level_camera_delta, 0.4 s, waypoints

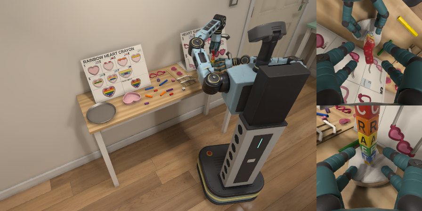R 409 866 1370, -89 36 28, 30 0 95, 43, tips 19 -30 131, 19 30 131, -19 30 131, -19 -30 131. L 387 738 1375, 0 100 0, -47 0 -88, 45, tips 19 30 131, 19 -31 131, -19 -30 131, -19 31 131. Base. Camera 923, -3 68 73, 100 4 0

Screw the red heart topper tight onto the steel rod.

R504493498499499499501t500500500i500500500m500498499r500504500 L498469497500500500499t500500500i500500500m500500500r500501500 B500500500
